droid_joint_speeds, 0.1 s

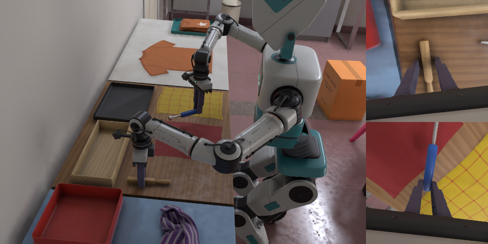R joints 105 20 -101 105 103 -80 44, 392 -36 63, -1 0 -100, 63 -77 0, 19. L joints 74 55 -69 75 79 -96 28, 529 414 17, 0 0 -100, 18 -98 0, 38. Torso joints 229. Base. Camera 247 1343 964, 12 -81 -58, -98 -19 5

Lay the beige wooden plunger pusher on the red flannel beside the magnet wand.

[-0.09, 0.00, 0.12, -0.03, -0.06, -0.12, -1.24, 1.00, -0.01, 0.01, 0.00, 0.01, 0.00, 0.01, -0.01, 1.00, 0.000, 0.000, 0.000, 0.00]
